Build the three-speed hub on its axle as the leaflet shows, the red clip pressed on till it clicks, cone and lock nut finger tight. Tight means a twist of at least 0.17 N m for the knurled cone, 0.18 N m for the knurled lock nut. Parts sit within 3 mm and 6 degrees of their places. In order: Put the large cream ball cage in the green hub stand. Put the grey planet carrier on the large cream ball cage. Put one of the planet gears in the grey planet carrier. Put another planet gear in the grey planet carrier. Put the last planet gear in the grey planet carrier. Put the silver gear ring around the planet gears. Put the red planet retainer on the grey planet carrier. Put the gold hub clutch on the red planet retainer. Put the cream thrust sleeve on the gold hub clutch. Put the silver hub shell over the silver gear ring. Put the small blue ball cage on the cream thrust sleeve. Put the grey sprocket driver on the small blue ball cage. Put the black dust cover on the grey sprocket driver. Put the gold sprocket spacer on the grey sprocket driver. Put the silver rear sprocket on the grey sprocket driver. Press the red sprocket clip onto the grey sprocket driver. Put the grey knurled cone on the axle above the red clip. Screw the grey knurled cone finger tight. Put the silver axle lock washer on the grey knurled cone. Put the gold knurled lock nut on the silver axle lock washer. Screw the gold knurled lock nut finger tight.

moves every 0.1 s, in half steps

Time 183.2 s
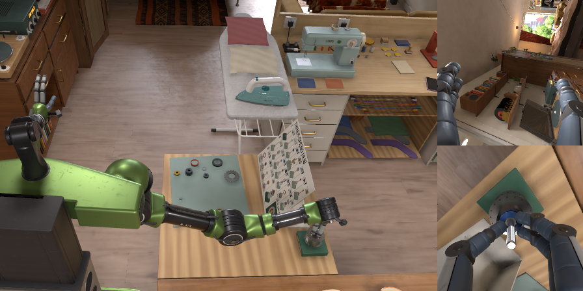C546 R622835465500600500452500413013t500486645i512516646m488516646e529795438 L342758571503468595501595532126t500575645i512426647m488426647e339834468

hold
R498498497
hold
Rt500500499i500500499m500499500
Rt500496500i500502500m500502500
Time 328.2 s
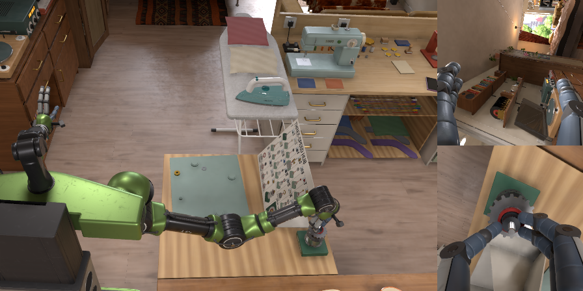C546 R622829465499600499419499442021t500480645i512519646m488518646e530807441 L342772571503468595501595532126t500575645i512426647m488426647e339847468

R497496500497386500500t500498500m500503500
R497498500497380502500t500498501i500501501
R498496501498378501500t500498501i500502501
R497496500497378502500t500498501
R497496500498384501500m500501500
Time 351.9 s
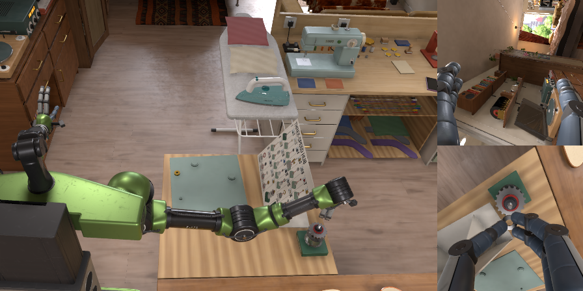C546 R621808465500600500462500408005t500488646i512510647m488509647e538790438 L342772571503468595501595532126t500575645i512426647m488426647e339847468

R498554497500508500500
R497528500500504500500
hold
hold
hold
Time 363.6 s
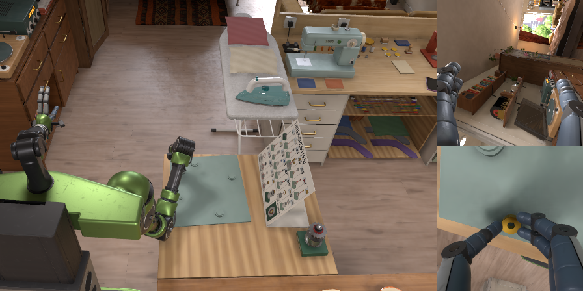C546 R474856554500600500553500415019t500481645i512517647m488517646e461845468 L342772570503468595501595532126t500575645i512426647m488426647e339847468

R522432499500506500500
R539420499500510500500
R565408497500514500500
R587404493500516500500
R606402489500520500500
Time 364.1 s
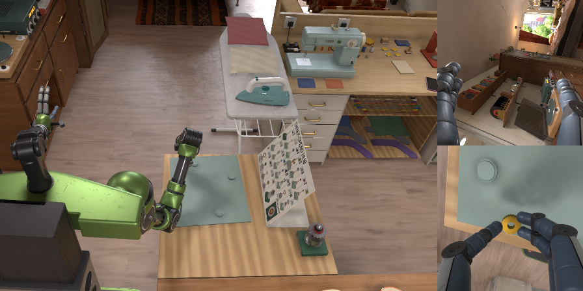C546 R484841554500600500546500411019t500481645i512517647m488517646e467840475 L342772571503468595501595532126t500575645i512426647m488426647e339847468

R615406485500522500500
R622410480500524500500
R626416475500526500500
R626420470499528498500
R628424466499530498500
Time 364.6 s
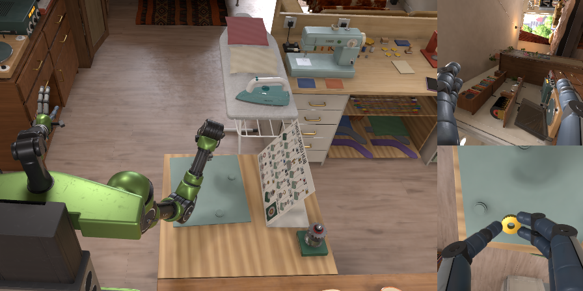C546 R508825550500600500531500405019t500481645i512517647m488517646e480831481 L342772570503468595501595532126t500575645i512426647m488426647e339847468

R629428460499530498500
R629430456500532500500
R628432451500532500500
R628434448502530499500
R628436444500528497500
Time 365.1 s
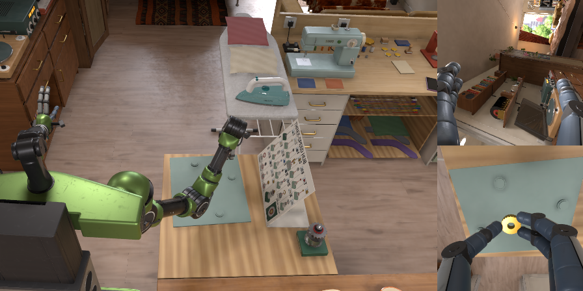C546 R532812543499600500511500401019t500481645i512517647m488517646e495821482 L342772570503468595501595532126t500575645i512426647m488426647e339847468

R628438441500526497500
R624440436499524498500
R624442432500522500500
R621444429500516500500
R622446426500512500500
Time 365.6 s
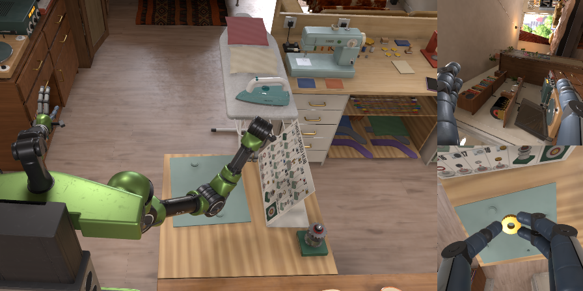C546 R556801531499600500497500400019t500481645i512517647m488517646e510811478 L342772570503468595501595532126t500575645i512426647m488426647e339847468

R621448421
R619450418500502497500
R617452412500496497500
R613454410500492497500
R612456406502490499500
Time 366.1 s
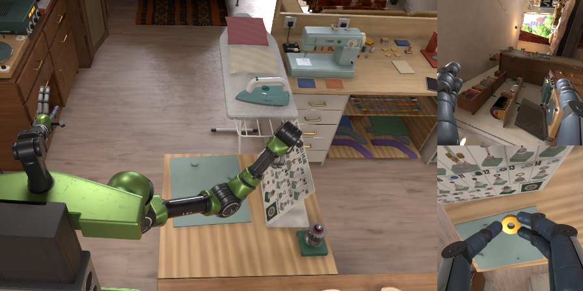C546 R579793516500600500498500400019t500481645i512517647m488517646e524799469 L342772570503468595501595532126t500575645i512426647m488426647e339847468

R610460403502488499500
R608462397502488499500
R605466393500486500500
R602470388500486500500
R598476386499486498500
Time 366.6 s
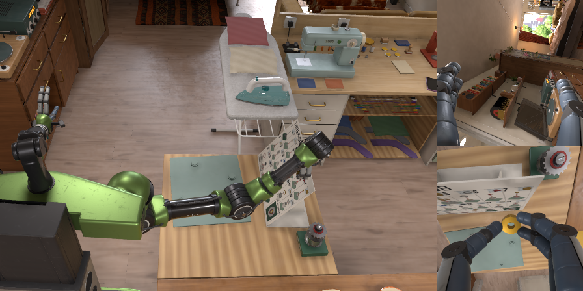C546 R600787496499600500506500400019t500481645i512517647m488517646e535783458 L342772570503468595501595532126t500575645i512426647m488426647e339847468

R594486382500486497500
R590496380500486497500
R583514380502486499500
R574536381502486499500
R559568398
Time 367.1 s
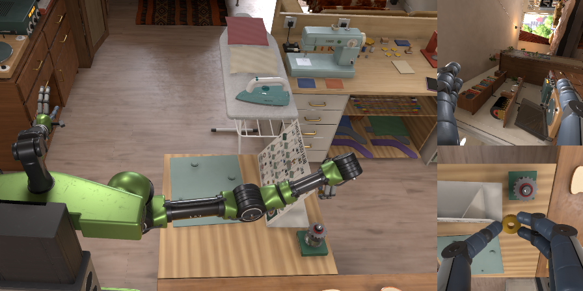C546 R617789474499600500515500401019t500481645i512517647m488517646e541767444 L342772570503468595501595532126t500575645i512426647m488426647e339847468

R543596417499492498500
R526614444499496498500
R514616468
R505604484
R500584493
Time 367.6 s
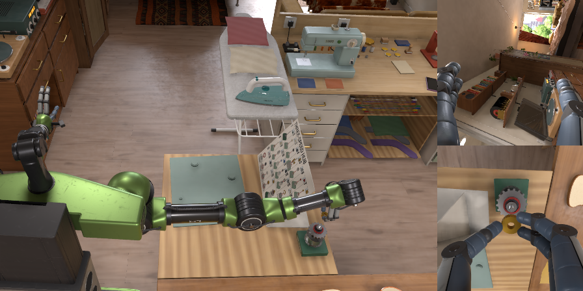C546 R622809466500600500518500402019t500481645i512517647m488517646e542770438 L342772571503468595501595532126t500575645i512426647m488426647e339847468

R496554495t500505498m500497500
hold
hold
hold
R496498498500502500500
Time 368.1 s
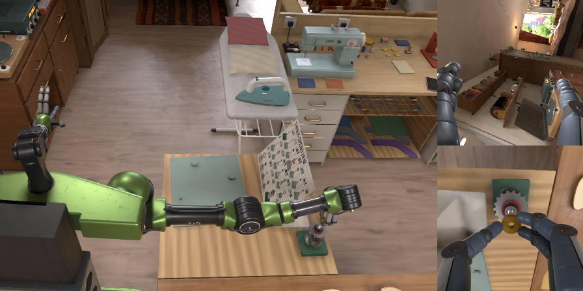C546 R622815465500600500518500402019t500481645i512517647m488517647e541775438 L342772570503468595501595532126t500575645i512426647m488426647e339847468

hold
hold
hold
R496502498
R493508498
R493518498
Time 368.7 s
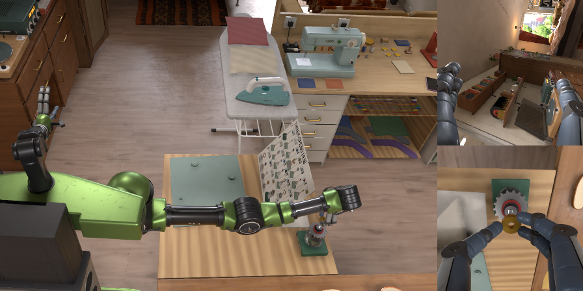C546 R622815465500600500517500401019t500481645i512517647m488517647e541776438 L342772570503468595501595532126t500575645i512426647m488426647e339847468

R496524498
R496526498
R496526498
R496524498
R499518498
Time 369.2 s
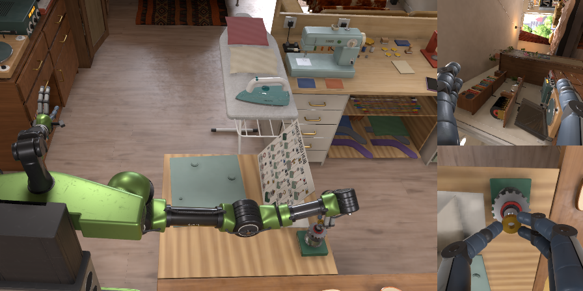C546 R622820465500600500517500401019t500481645i512517647m488517647e540780438 L342772570503468595501595532126t500575645i512426647m488426647e339847468

R499514498
R499510498
R496510498
R496510498
R496510498
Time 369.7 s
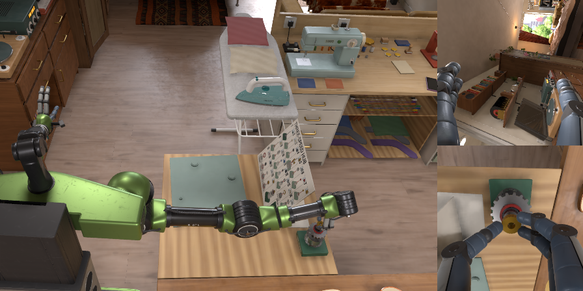C546 R622823465500600500517500401019t500481645i512517647m488517647e540781438 L342772570503468595501595532126t500575645i512426647m488426647e339847468

R497512500
R497512500
R496510498
hold
R498502497502506499500
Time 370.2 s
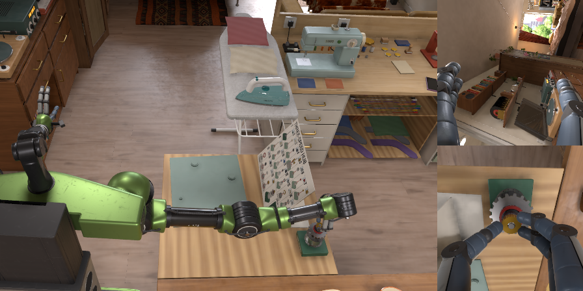C546 R622826465500600500517500401019t500482645i512517647m488517647e540782438 L342772570503468595501595532126t500575645i512426647m488426647e339847468

R499500498502536499500t500504499m500495498
R499500498500572500500
R499500498500600500500
R499498498500616500500
R499498498502622499500
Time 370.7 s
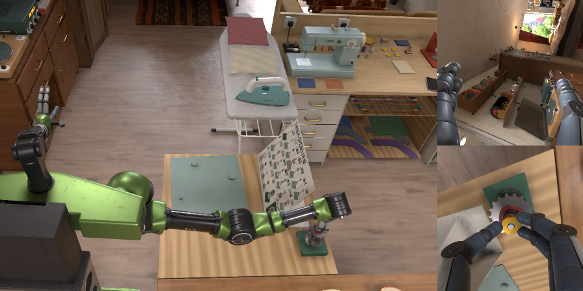C546 R622826465500600499475499403019t500481645i512517647m488517647e536795438 L342772570503468595501595532126t500575645i512426647m488426647e339847468

R499498498502626499500
R499498498502626499500
R499498498502620499500
R500498500500590497500
hold
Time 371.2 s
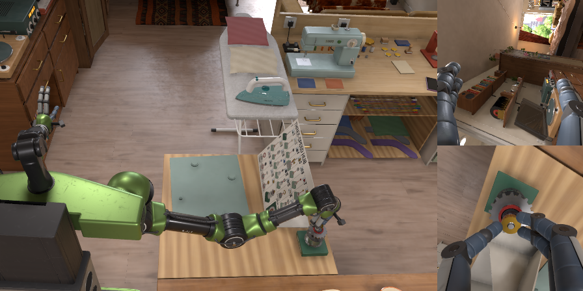C546 R622826465499600501414500449019t500481645i512517647m488517647e530806442 L342772570503468595501595532126t500575645i512426647m488426647e339847468

hold
hold
hold
R497498500
hold
hold
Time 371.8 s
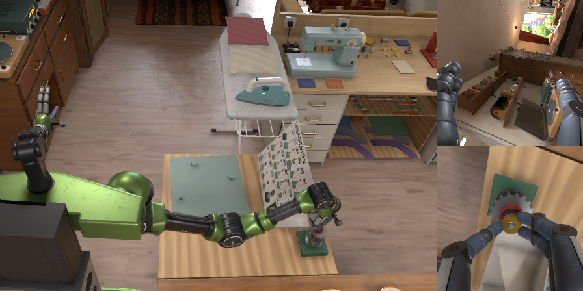C546 R622826465500600500409500458019t500481645i512517647m488517647e529807443 L342772570503468595501595532126t500575645i512426647m488426647e339847468

R499504498500498500500t500503499i500497499m500496499
R499510498500488500500t500501500i500499500m500499500
R499510498500456500500t500499500i500501500m500501500
R497510500500418500500t500498500i500502500m500502500
R499506498500390500500t500497500i500503500m500504500
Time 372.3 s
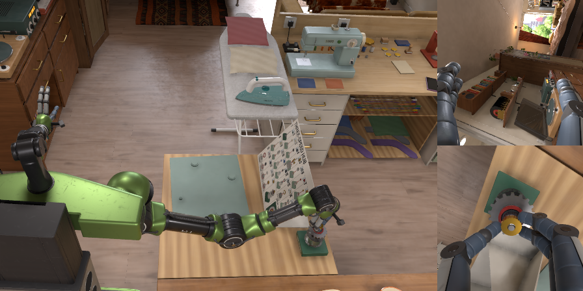C546 R622827466500600499422499437022t500480645i512520647m488519647e530806441 L342772571503468595501595532126t500575645i512426647m488426647e339847468

R499500498500374500500t500496500i500504500m500505500
R499496498502370499500t500497500
R497494500503370500500t500504500i500495500m500494500
R497494500504382499500m500494500
R497494500503394500500
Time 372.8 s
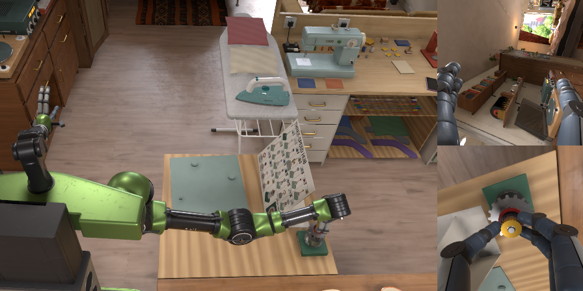C546 R622828465500600499493499400020t500480645i512518647m488518647e537793438 L342772570503468595501595532126t500575645i512426647m488426647e339847468

R497496500503410500500t500499500i500494499m500497499
R497496500503452500500t500499500i500494499m500499499
R496496498502502499500t500501499i500499499m500498499
R497496500502544499500t500506498i500497498m500495498
R497496500500578500500t500510497i500494498m500492498
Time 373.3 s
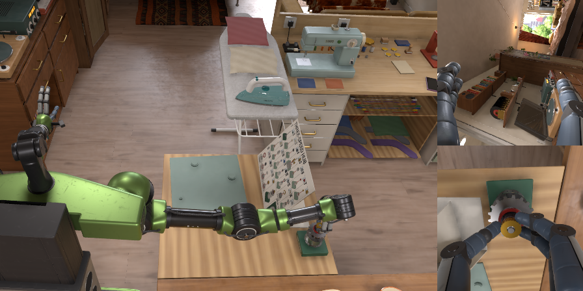C546 R622828465500600500508500400018t500481645i512515646m488517647e539784438 L342772570503468595501595532126t500575645i512426647m488426647e339847468

R497496500500602500500t500508498
R498496497500620500500
R498496497502630499500
R497496500502634499500t500508498i500494498m500492497
R497496500502636499500t500507498i500495498
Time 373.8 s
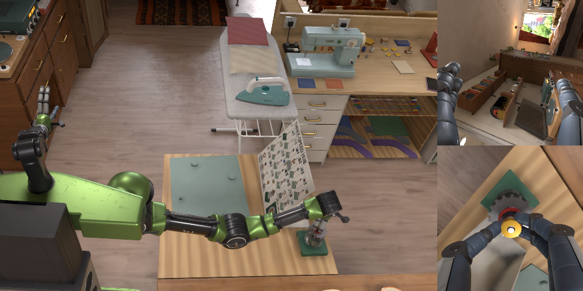C546 R622828465499600500435499424017t500482645i512514646m488517647e532802439 L342772570503468595501595532126t500575645i512426647m488426647e339847468

R497496500500614497500t500503499i500498499m500496499
R498496501t500500499i500499500m500500501
R498496501500514497500t500498500i500501500m500502500
R498496501499452498500t500497500i500503500m500503500
R497498500500408500500t500496500i500504499m500504499
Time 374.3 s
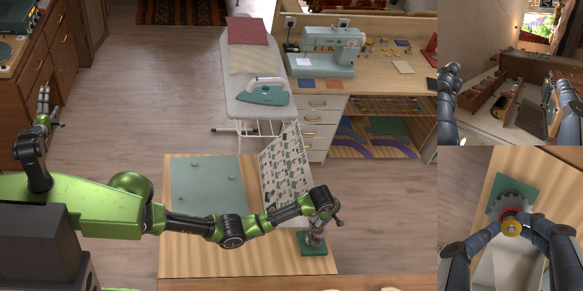C546 R622827465500600500418500443022t500479645i512517647m488519647e530807442 L342772570503468595501595532126t500575645i512426647m488426647e339847468

R497498500500382500500t500496500i500507499m500505499
R497498500502372499500i500507499
R497496500502366499500i500504500m500502500
R497496500503374500500t500504500i500497500m500495500
R497494500503388500500i500497500m500495500
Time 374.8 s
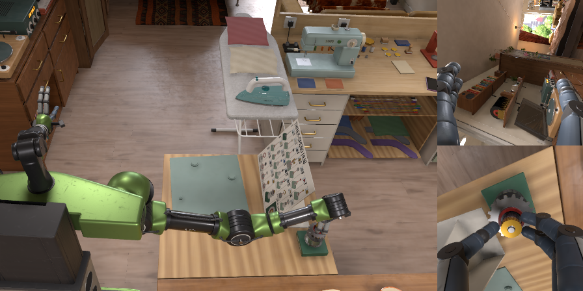C546 R622828465500600499486499401027t500478645i512522646m488521647e536795438 L342772570503468595501595532126t500575645i512426647m488426647e339847468

R497494500503402500500t500504500i500496500m500495500
R497496500503428500500t500504500i500496500m500495500
R496496498502476499500t500504501m500499500
R496496498502524499500t500499501i500496501
R496498498502562499500t500499500i500496501m500501500
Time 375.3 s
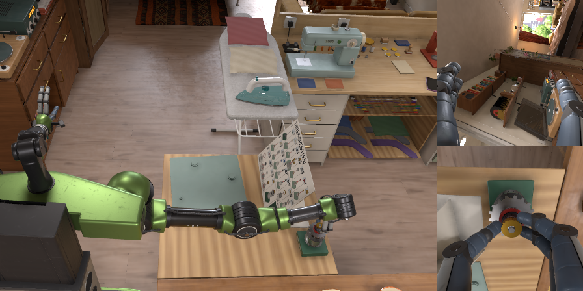C546 R622827465500600500512500401021t500480646i512517647m488519647e540783438 L342772570503468595501595532126t500575645i512426647m488426647e339847468

R498498497500592500500i500496500
R496498498500612500500t500502499i500499499m500498499
R497498500502626499500t500507498i500497498m500495498
R497496500502632499500t500511497i500495498m500492498
R497496500502636499500t500512495i500492497m500491497
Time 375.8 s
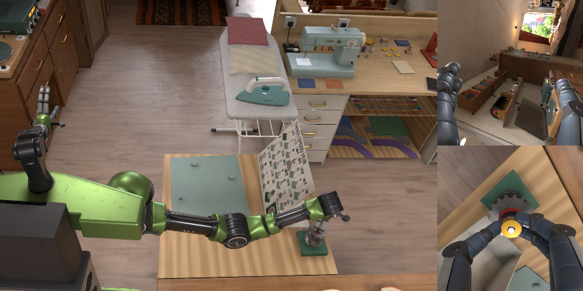C546 R622828465499600499442499419017t500482645i512515646m488517646e533801439 L342772571503468595501595532126t500575645i512426647m488426647e339847468

R499496498502630499500t500508497i500494498m500494498
R497496500502594499500t500502499i500498499m500499499
R498494501500546497500t500498500i500501500m500502500
R498496501500480497500t500497500i500502500m500503500
R498496501499428498500t500496500i500504500m500504500
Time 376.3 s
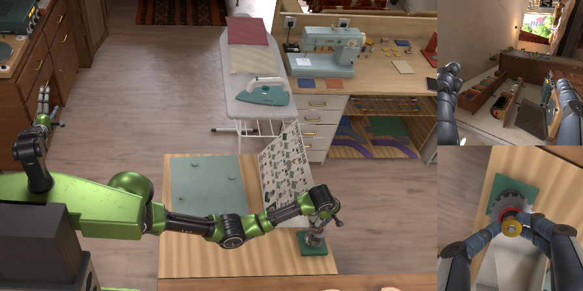C546 R622827465500600500415500448022t500480645i512517646m488520646e529807442 L342772570503468595501595532126t500575645i512426647m488426647e339847468

R497498500500392500500t500495500i500504500m500504500
R497496500500376500500i500504500m500502500
R498496497502370499500t500498500i500504500
R497496500502370499500t500504500i500496500m500496500
R497496500504380499500i500496500
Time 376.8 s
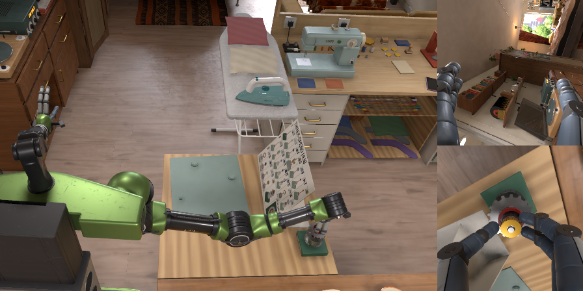C546 R622828465500600499478499402026t500478645i512519646m488521646e535797438 L342772570503468595501595532126t500575645i512426647m488426647e339847468

R497496500503394500500t500504500m500496500
R497496500503410500500t500504500i500496500m500496500
R497494500503452500500t500504500i500496500m500501500
R496494498503502500500t500499500i500496500m500501500
R496496498502546499500t500502499i500499499m500498499
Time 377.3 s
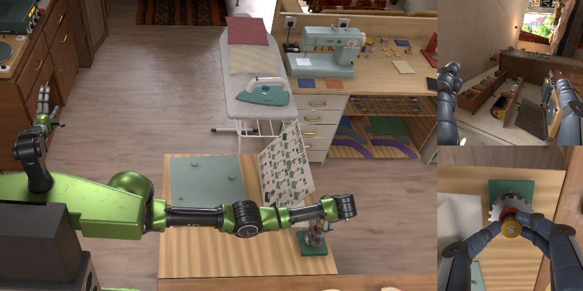C546 R622827465500600500516500401021t500480646i512516647m488520647e540781438 L342772571503468595501595532126t500575645i512426647m488426647e339847468

R496498498500578500500t500506498i500496499m500494499
R496498498500602500500t500507498
R496498498500620500500t500507498i500496499m500494499
R497498500502630499500t500507497i500496498m500493498
R497498500502634499500t500509497i500495498
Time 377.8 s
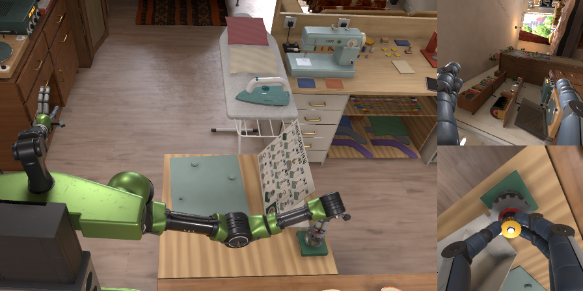C546 R622828465499600499449499414017t500482645i512514646m488518647e534799438 L342772570503468595501595532126t500575645i512426647m488426647e339847468

R497496500502636499500i500495498m500492497
R497496500500614497500t500505499i500497499m500496499
Rt500499500i500500501m500500501
R498496501500514497500t500498500i500502500m500502500
R498498501500452497500t500497500i500503500m500503500
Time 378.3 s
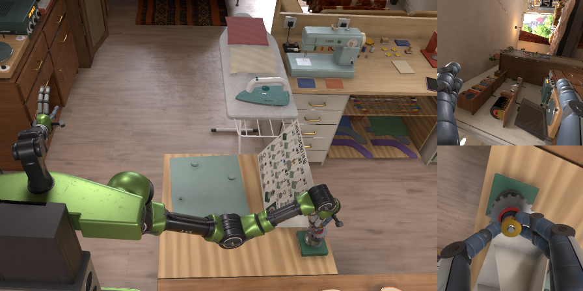C546 R622827465500600500413500451021t500480645i512516647m488520647e529807442 L342772571503468595501595532126t500575645i512426647m488426647e339847468

R498498501500408500500t500496500i500504500m500504500
R497498500500382500500t500496500i500503500m500503500
R497496500500372500500t500498500i500502500
R497496500502368499500
R497496500504374499500t500504501i500495500m500494500
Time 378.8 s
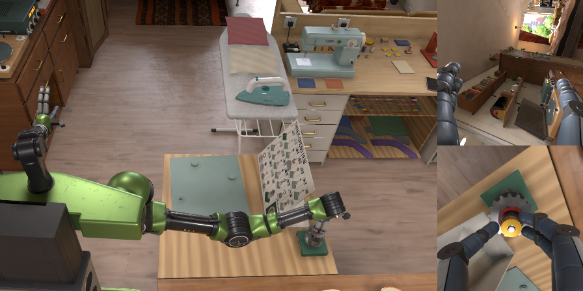C546 R622828465500600499470499405028t500477645i512520647m488523647e534799439 L342772570503468595501595532126t500575645i512426647m488426647e339847468

R497496500504388499500
R497494500503402500500t500505500i500495500m500494500
R497494500502428499500t500506500i500499500m500494500
R497494500502478499500t500503499i500497499m500498499
R496496498502524499500t500506498i500495498m500495498
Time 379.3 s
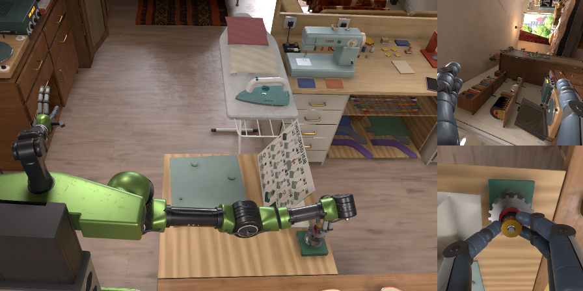C546 R622827465500600500519500402019t500481646i512516647m488518648e540781438 L342772570503468595501595532126t500575645i512426647m488426647e339847468

R498498497502562499500t500508496i500492497m500493496
R498496497500590500500i500493498m500492497
R499496498500612500500i500494498
R497496500500626500500m500494498
R497494500502634499500
